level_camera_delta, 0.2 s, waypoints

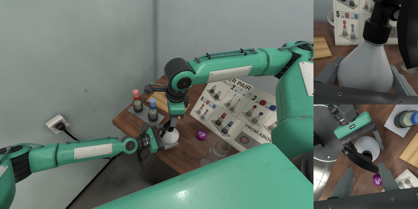R 62 434 300, 0 100 -1, -4 1 100, 50. L 70 591 307, 92 21 33, 34 0 -94, 91. Base. Head -18 49. Camera 667, 0 76 65, 100 0 0

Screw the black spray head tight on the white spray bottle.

R499502500500449500500 L500499500500500500497 B500500500
